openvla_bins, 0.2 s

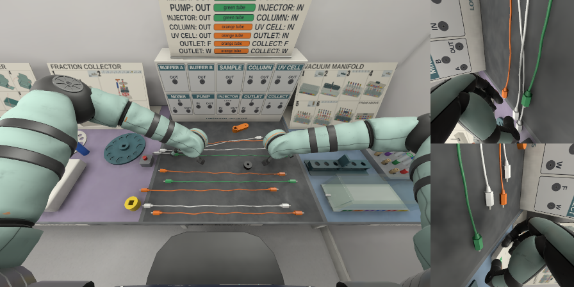R 311 31 605, 71 51 49, 1 -70 72, 14, tips 14 20 90, 14 57 91, 6 37 62. L -182 25 609, -71 50 49, -1 69 -72, 15, tips 14 -20 90, 14 -57 91, 5 -37 63. Base. Head 0 46. Camera 1390, 0 -62 -79

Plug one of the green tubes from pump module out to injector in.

129 129 129 128 128 128 37 128 128 128 128 129 128 128 128 128 128 129 129 128 128 128 36 128 127 128 127 127 128 128 128 128 128 128 128 128 128
